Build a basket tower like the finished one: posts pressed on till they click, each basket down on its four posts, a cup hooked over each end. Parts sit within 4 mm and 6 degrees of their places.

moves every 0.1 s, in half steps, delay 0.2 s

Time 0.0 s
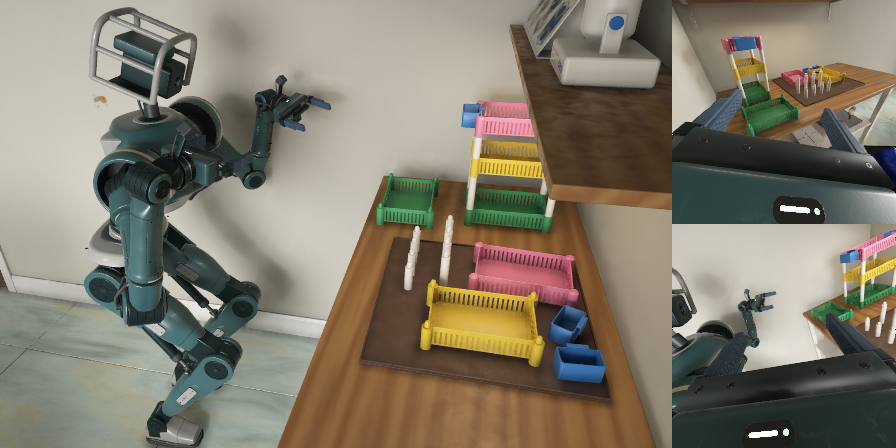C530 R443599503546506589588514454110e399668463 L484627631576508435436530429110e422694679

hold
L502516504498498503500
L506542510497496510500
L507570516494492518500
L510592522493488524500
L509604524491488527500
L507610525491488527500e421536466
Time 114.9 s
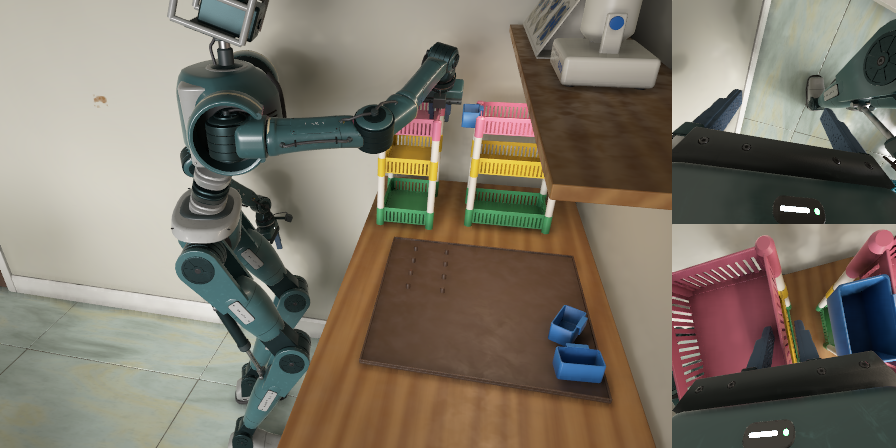C530 R570618602512586550597500476030e519596519 L441767658519598495487497401110e388659632

R494466478
R496442463500506500500
R498424452500514500500
R500432436500522500500
R503452416500530500500
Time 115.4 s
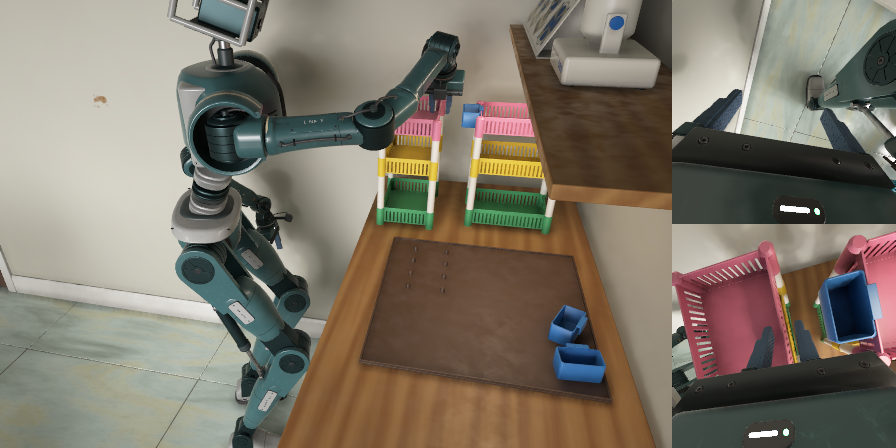C530 R570606594514586549596500471030e519591514 L441767658519598495487497401110e388659632

R503480403499532502500
R502504397499532502500
R502522397498534499500
R503532400498534499500
R502540402499532502500
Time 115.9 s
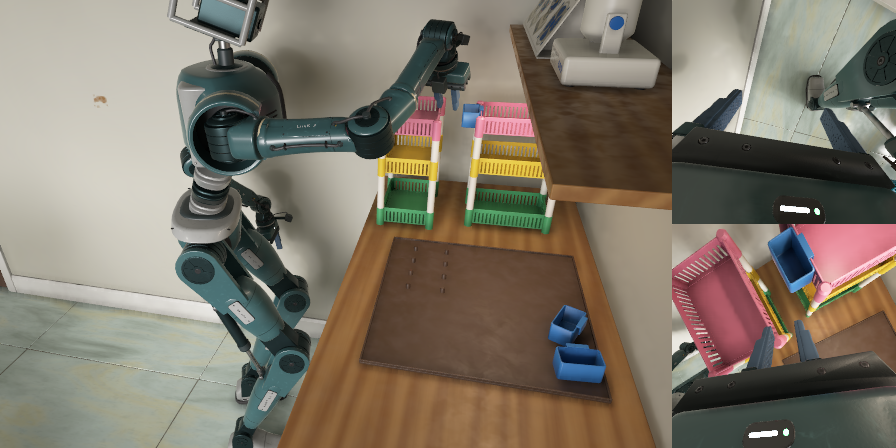C530 R570601571527586543585500447030e516590496 L441767658519598495487497401110e388659632

R501544403499532502500
R501548406499532502500
R500550408500532500500
R500552408498534499500
R500554408497534501500
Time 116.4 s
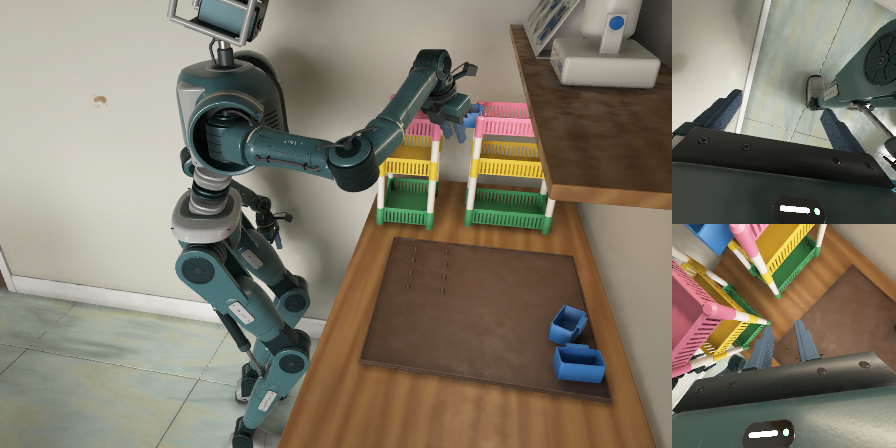C530 R571613544539586533564501423030e507597475 L441767658519598495487497401110e388659632

R500554412499532502500
R500552417500528500500
R501542431500518500500
R499530451500508500500
R499516474
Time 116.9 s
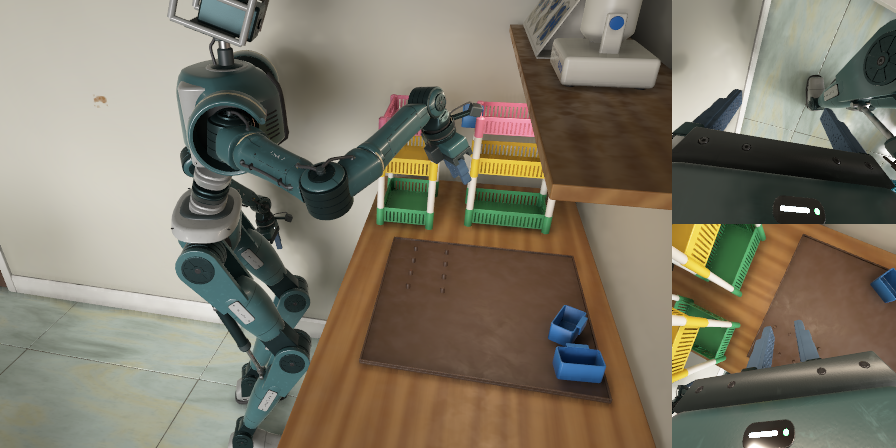C530 R571627520547586520539500408030e495604460 L441767658519598495487497401110e388659632

R501506491
hold
hold
hold
B501497506
B502490517
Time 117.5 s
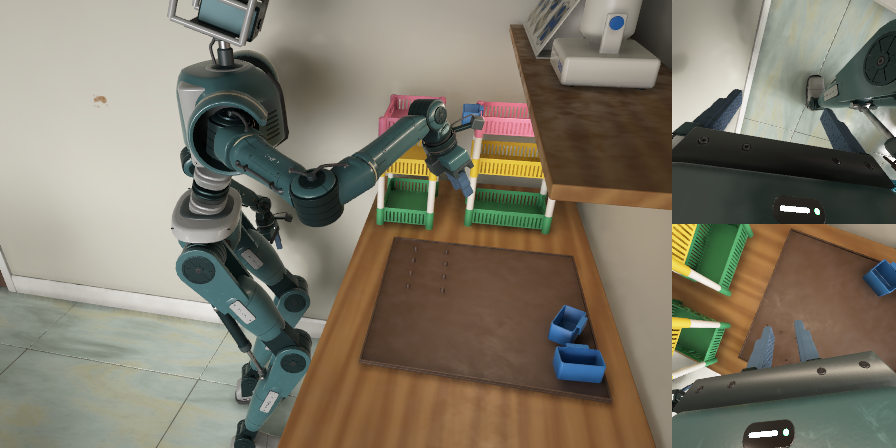C530 R571630515547586519537500407030e491605456 L441767658519598495487497401110e388659632

B503483531
B504476542
B506472550
B507470554
B507470554
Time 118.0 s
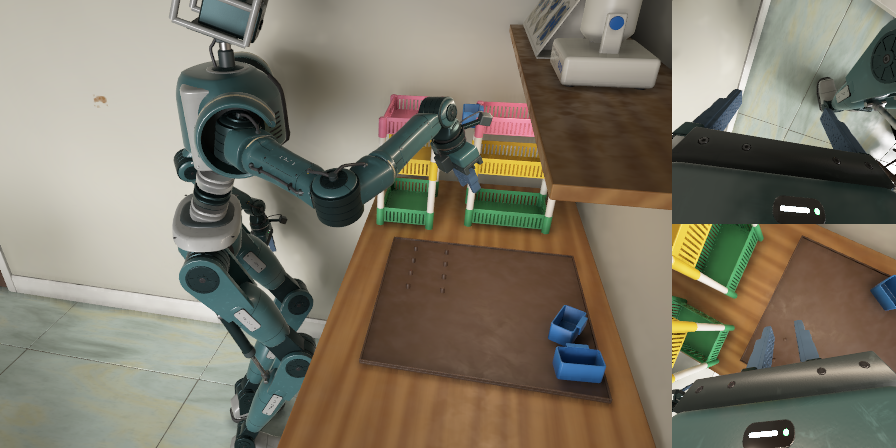C530 R577630521545586523545500411030e502605455 L435767652520598496495497400110e384659621

B506472550
B504477542
B503483531
B502491517
hold
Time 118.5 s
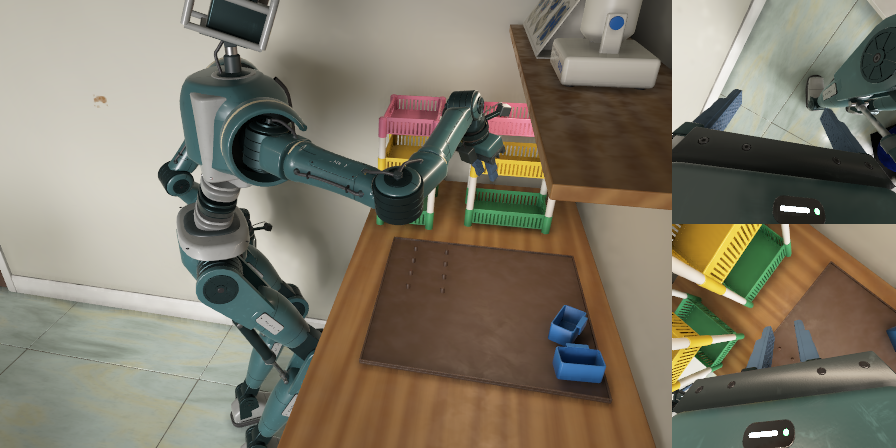C530 R590631536539586532562501422030e531605458 L424767636520598500516497401110e381659594

hold
hold
hold
hold
hold
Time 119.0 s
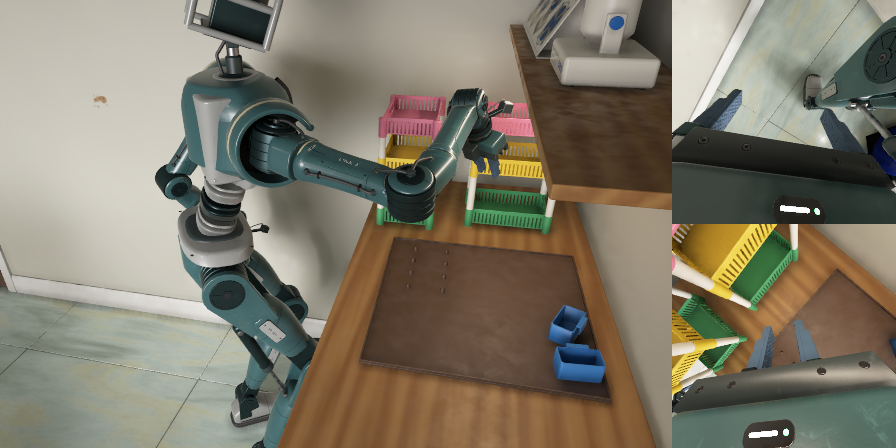C530 R591630538539586533563500423030e532605458 L423767635520598501517497402110e381659594

R506500482500506500500
R512500463500514500500
R516502449499522502500
R517508438499528502540
R519514435499534502540
R519518435497536501540
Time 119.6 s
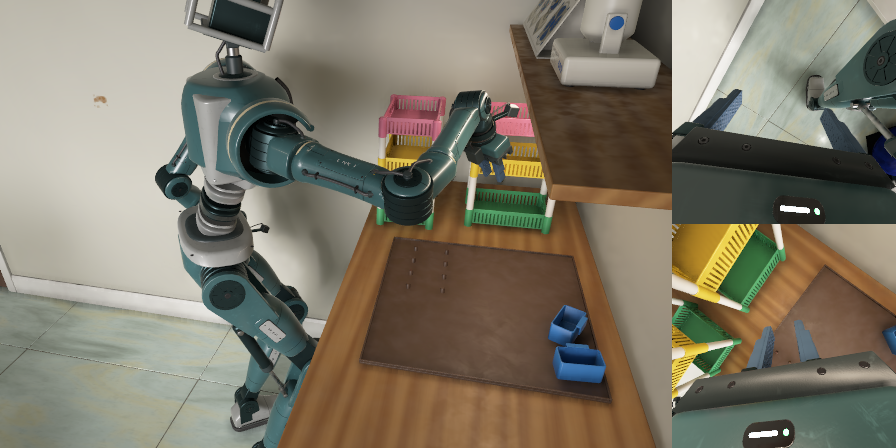C530 R593631531541586528556501417030e530605455 L423767635520598501517497402110e381659594

R519522435496534502540
R518526437498534503540
R517528436499536502537
R516530437499536502500
R516532440499534502500
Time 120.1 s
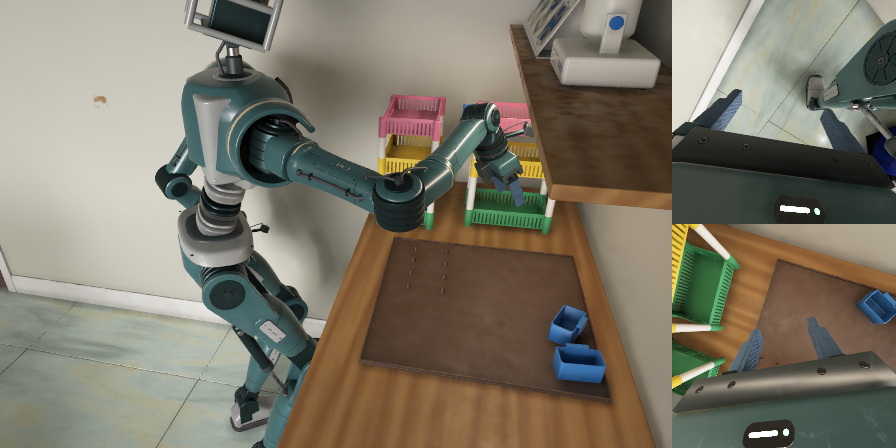C530 R598636513546588513526500403067e526605450 L423767635520598501517497402110e381659594

R516534440499534502500
R516534440499534502500
R514534441499536502500
R513536443501536503500
R515536442501534503500
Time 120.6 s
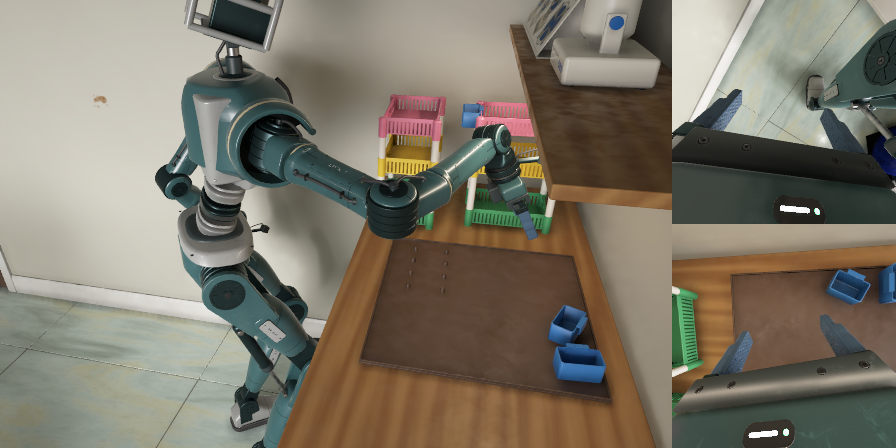C530 R603645496546589497492500400095e523607447 L423767635520598501517497402110e381659594

R515536442499534502500
R514536444499534502500
R512536444501534503500
R512536444501534503500
R512534444499534502500
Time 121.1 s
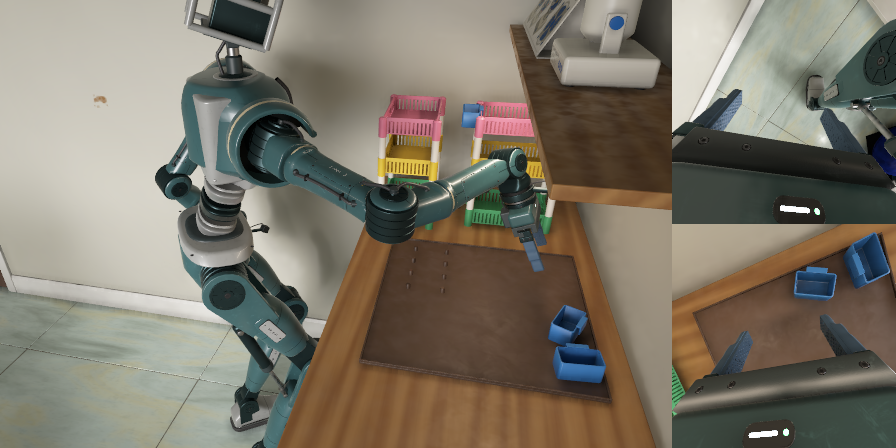C530 R607655480540590483460500408095e523609447 L423767635520598501517497402110e381659594

R512532447500530500500e508500507
R511528453500518500500e502502504
R509520464500508500500e497506501
R505514480e500502500
hold
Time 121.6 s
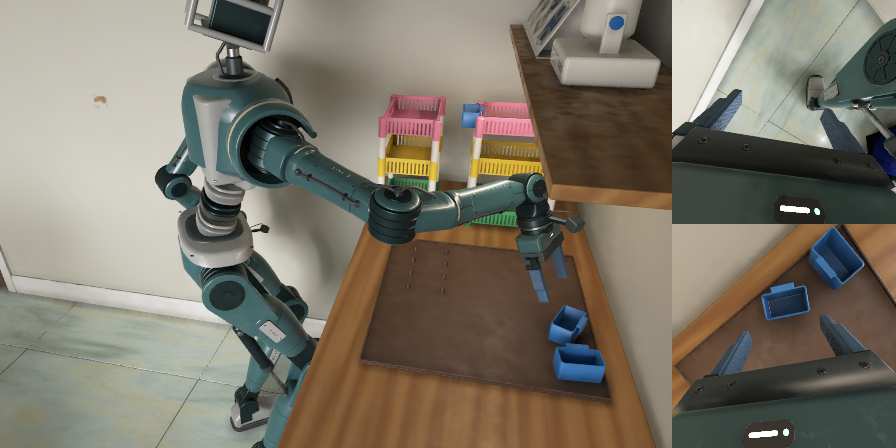C530 R611665464533591473436500423095e524611449 L423767635520598501517497402110e381659594

hold
hold
hold
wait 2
R509520496502500501500
R518542489502498504500
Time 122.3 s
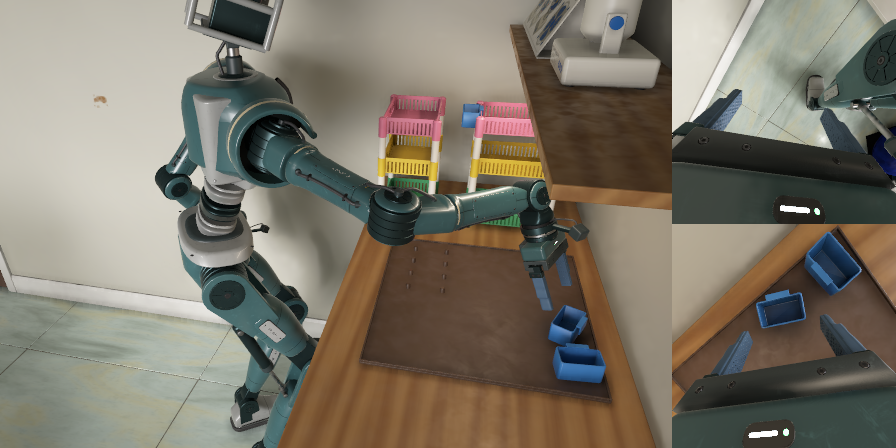C530 R611666463532591473435500424095e524611449 L423767635520598501517497402110e381660594

R521556487
R522556485500500500500
R518552485
R514544487
R508524493
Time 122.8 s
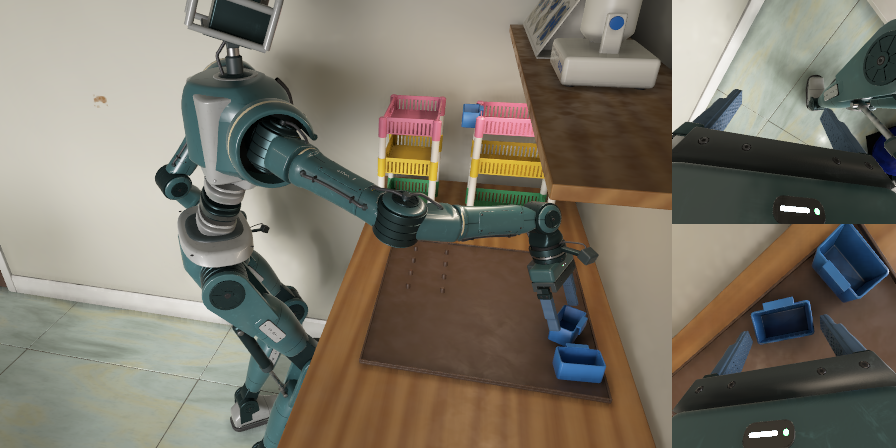C530 R616678460531591474436500423095e527615453 L423767635520598501517497402110e381660594

hold
hold
R500500500500500500497
hold
R500500500500500500497
hold
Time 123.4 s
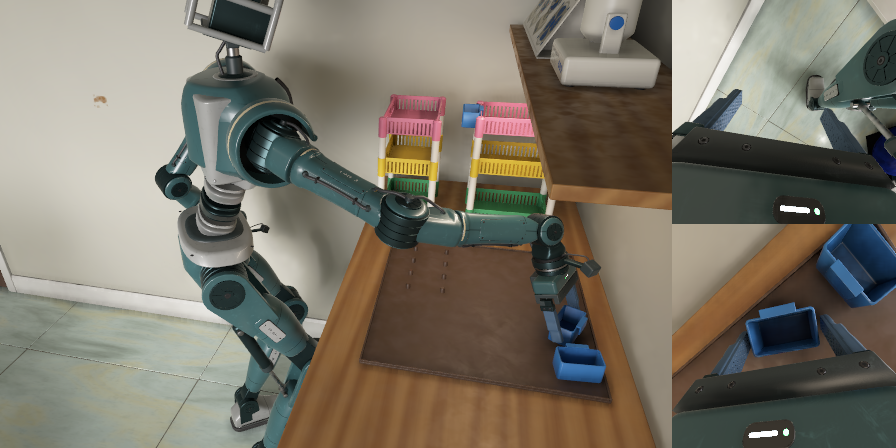C530 R618683458531591474436500423092e528618456 L423767635520598501517497402110e381660594

R500500500500500500497
hold
R500500500500500500497
hold
R500500500500500500497
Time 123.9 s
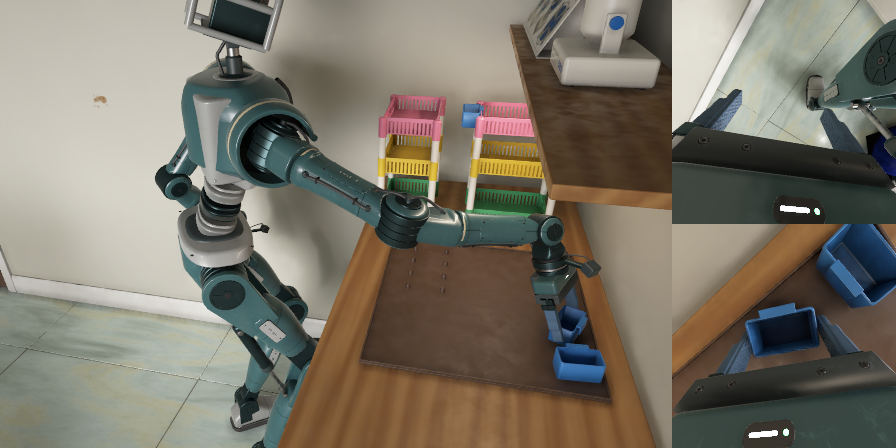C530 R618683458531591474436500423084e528618456 L423767635520598501517497402110e381660594

hold
R500500500500500500497
hold
R500500500500500500497
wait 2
R498478503500500500497
R494456510500496500500
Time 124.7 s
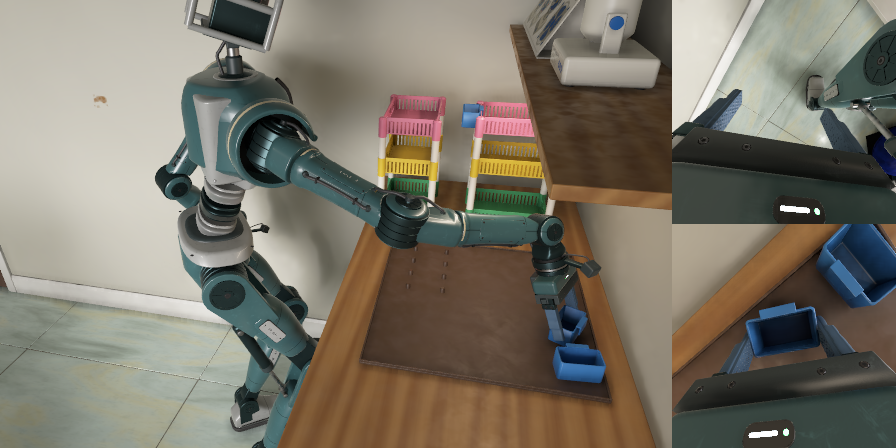C530 R618683458531591474436500423080e528618456 L423767635520598501517497402110e381660594

R483446529500486500500
R472450548500476500500
R467452557500470500500
R466454559500466500500
R466456559502464501500
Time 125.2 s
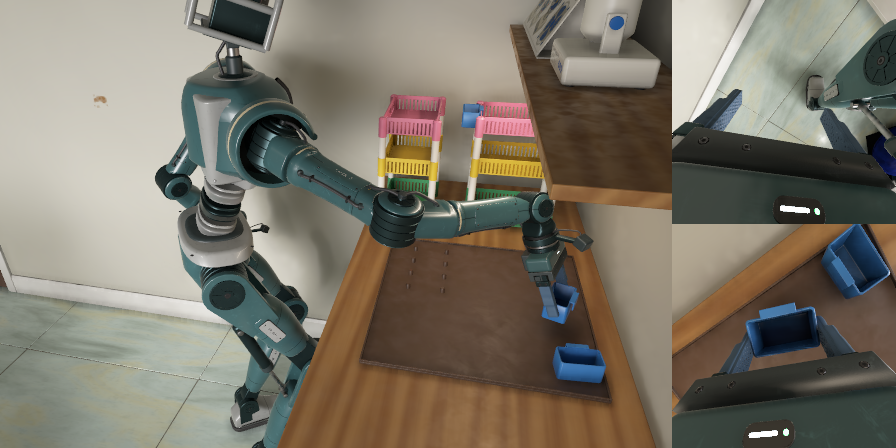C530 R613671466535591478446500416080e525614451 L423767635520598501517497402110e381660594

R466456559502464501500
R466456559500464500500
R466456559500464500500
R466456559502464501500
R466456559502464501500
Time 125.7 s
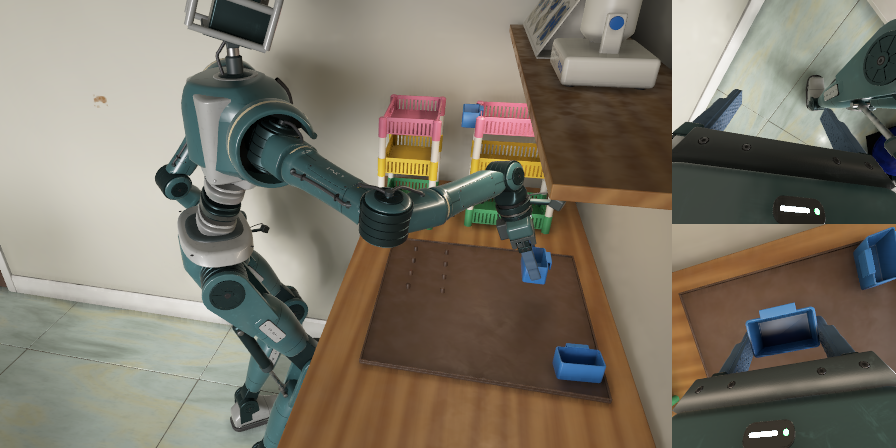C530 R603659483541591490478500402080e520609444 L423767635520598501517497402110e381660594

R466456559500464500500
R465456561500464500500
R463456560502464501500
R463456560502464501500
R466456559500464500500e507486504
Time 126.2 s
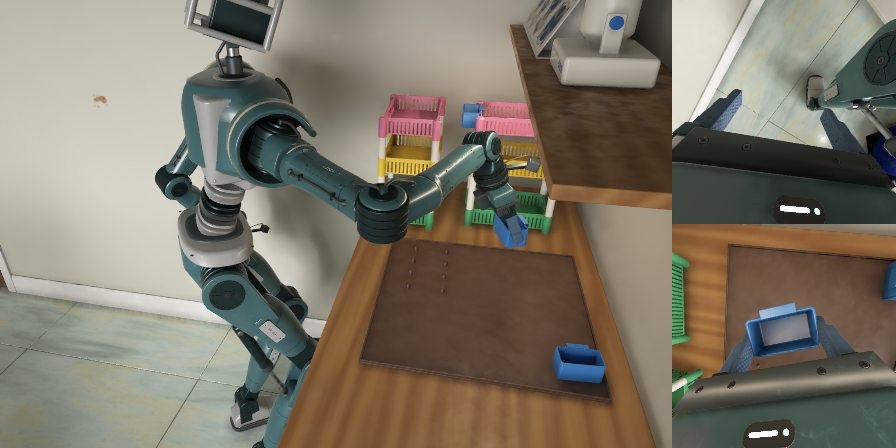C530 R593646499541591505513499401080e518606442 L423767635520598501517497402110e381660594

R465458561500464500500
R462458561502464501500
R461460559502464501500
R463458560500464500500
R462458561500464500500
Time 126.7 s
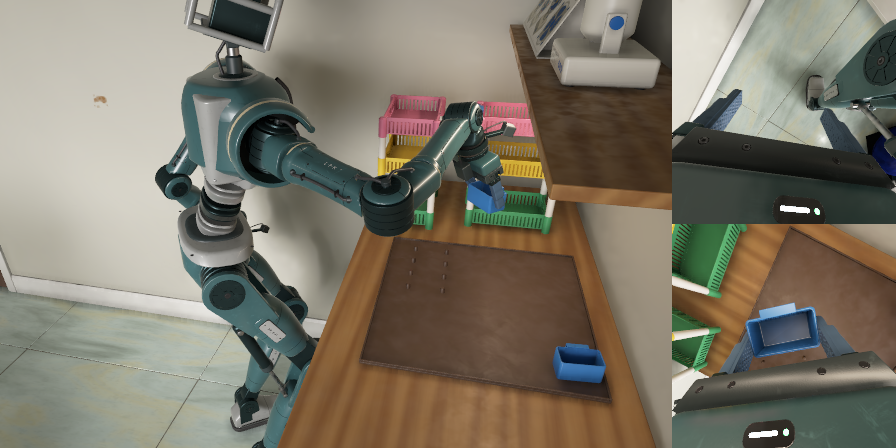C530 R583634515537591519546500411080e521603444 L423767635520598501517497402110e381659594

R462458561502466501500
R461460559502466501500
R460460560500464500500
R460460560500464500500
R460462560500464500500
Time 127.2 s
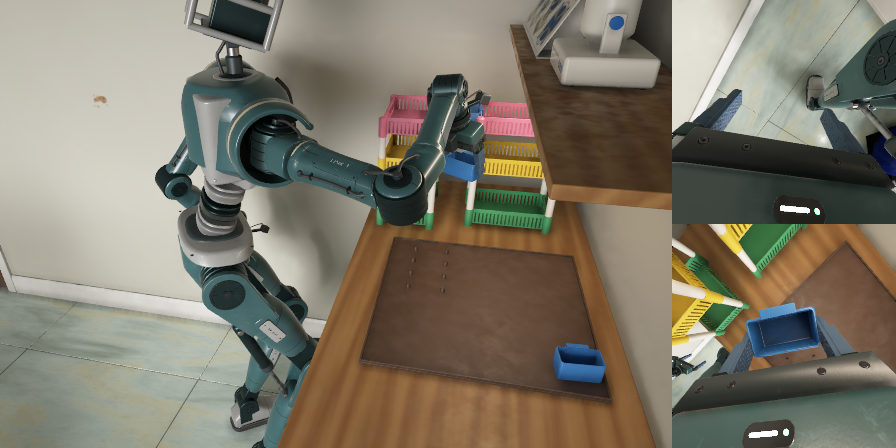C530 R572623532529591531573500432080e527602451 L423767635520598501517497402110e381659594

R460462560502464501500
R459464562502464501500
R458466561500464500500e528484547
R457470563500468500500e525482549
R457474563502474501500e522480550
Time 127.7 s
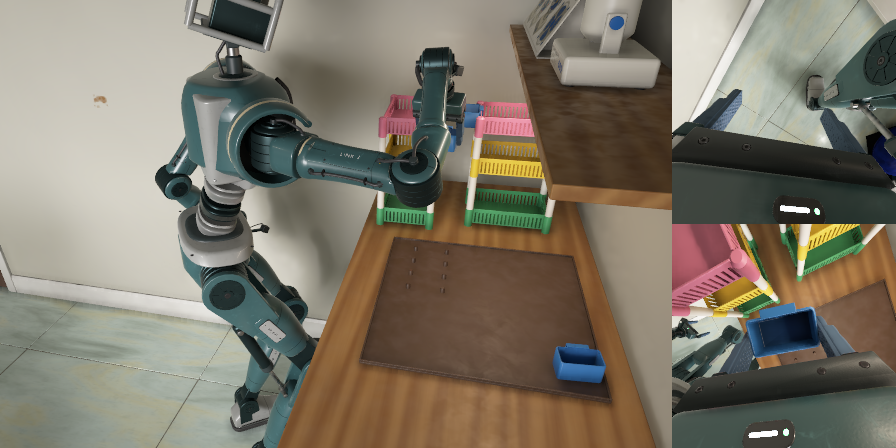C530 R560612549517591539592500461080e535599462 L423767635520598501517497402110e381659594

R464482553502486501500e518486545
R474490541
R487496522500500500500
hold
hold
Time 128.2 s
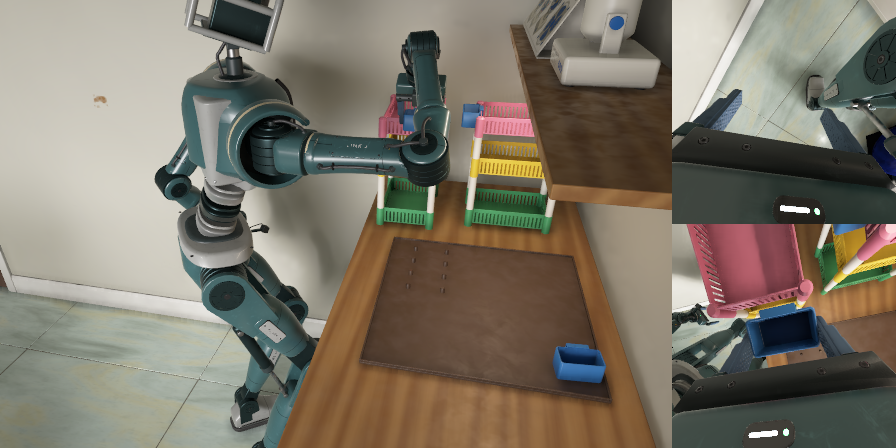C530 R551607563510591541597500476080e541595475 L423767635520598501517497402110e380660593

hold
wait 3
R485500514500498500500
R474500529
R474500533
R478502529
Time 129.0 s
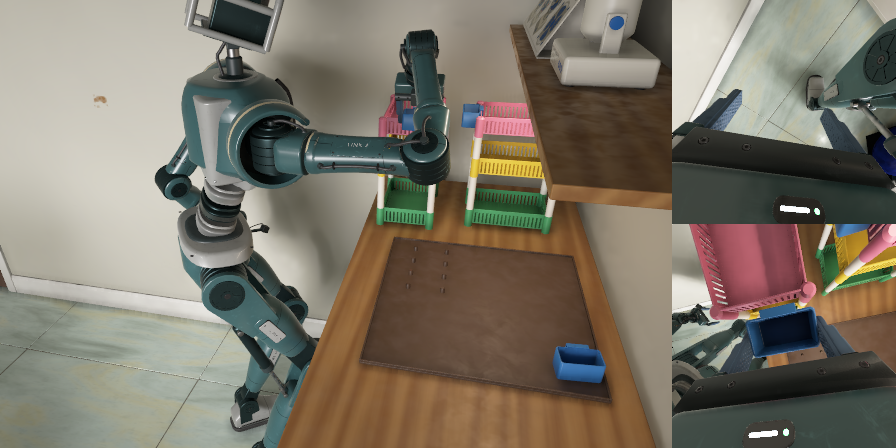C530 R548607565510591541597500477080e542594478 L423767635520598501517497402110e380660593

R489508519
R497516510500498500500
R500524504
R502528501
R500528500
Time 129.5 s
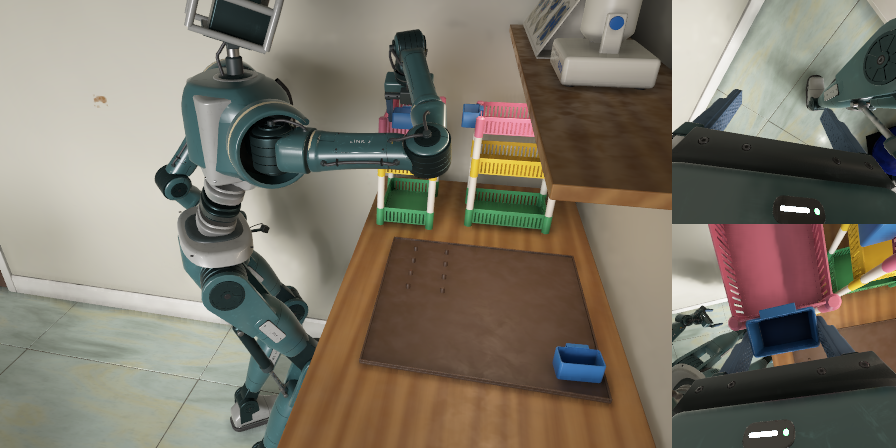C530 R545609571510591541597500477080e543595482 L423767635520598501517497402110e380660593

R500526500
R500514500
hold
hold
hold
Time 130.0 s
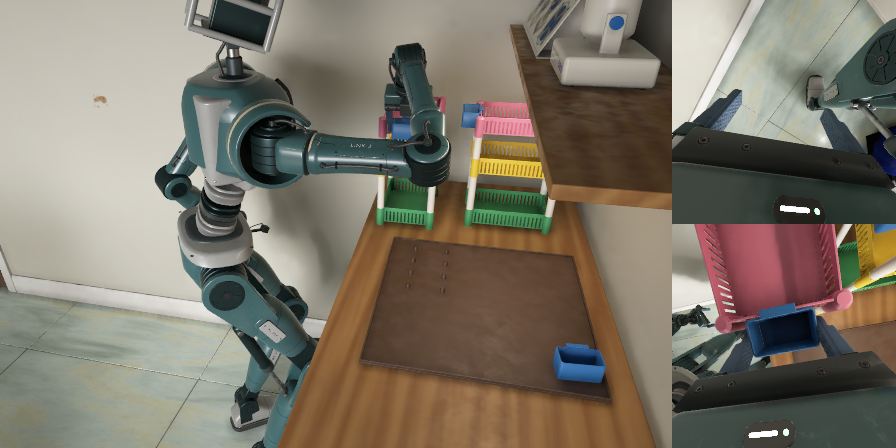C530 R545615571510591541597500478080e542598480 L423767635520598501517497402110e380660593

hold
R500500500500500500516
hold
hold
hold
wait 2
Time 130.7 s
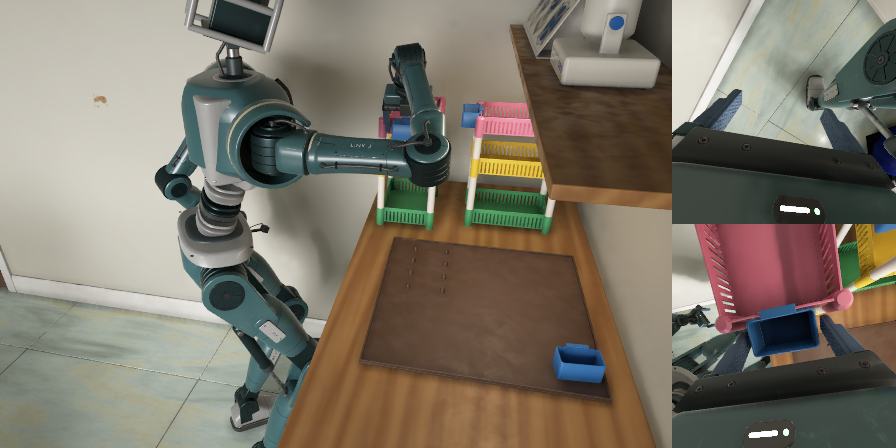C530 R545615571510591541597500478096e542598480 L423767635520598501517497402110e380660593

R499488497
R500464493
R504448481500504500500
R510444462500508500500
R521458448500518500500
R531484439500532500500
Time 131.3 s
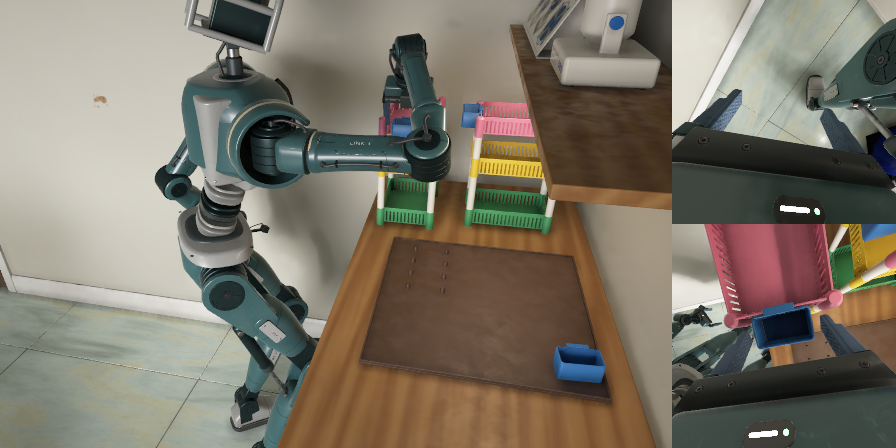C530 R545609569510591541597500476096e542595480 L423767635520598501517497402110e380660593

R533504438500542500500
R534512437500544500500
R532516437501544498500
R532518437499544497500
R533520438498544499497
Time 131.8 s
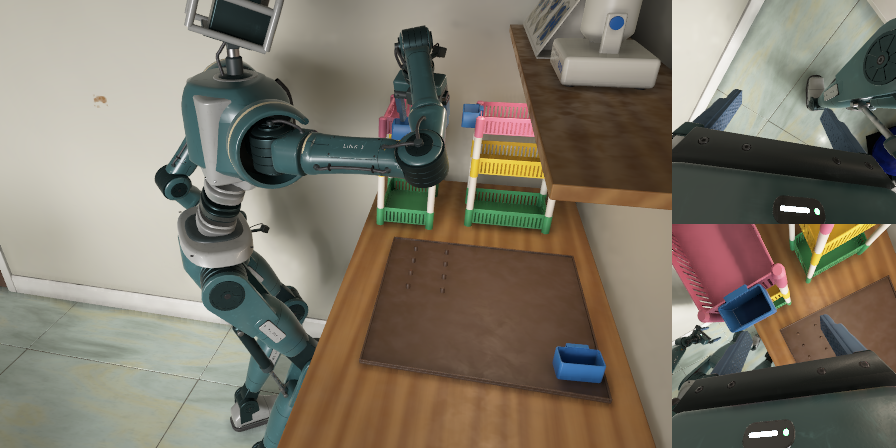C530 R553605553522591536586500448096e538593468 L423767635520598501517497402110e380660593

R533524438500544500500
R531526439500542500497
R529526438499542497500
R531528439499544497497
R528530440498544499500
